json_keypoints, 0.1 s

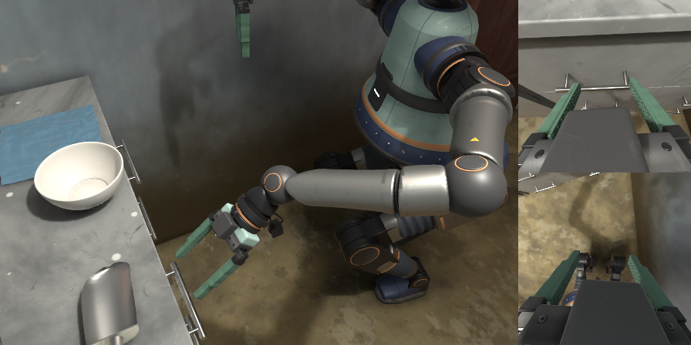R 473 -10 343, 0 0 -100, 0 -100 0, 80. L 620 410 122, 73 23 -64, 34 -94 5, 80. Camera 558 836 780, -10 -71 -70, -99 14 0
{"right": {"points": [473.5, -10.3, 462.6, 473.5, 39.7, 342.6, 473.5, -60.3, 342.6]}, "left": {"points": [532.3, 383.0, 199.5, 636.8, 363.3, 124.8, 603.1, 457.3, 119.7]}}

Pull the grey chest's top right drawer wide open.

{"left": {"points": [520.6, 349.4, 199.2, 620.2, 345.1, 125.9, 596.5, 399.1, 115.1]}}
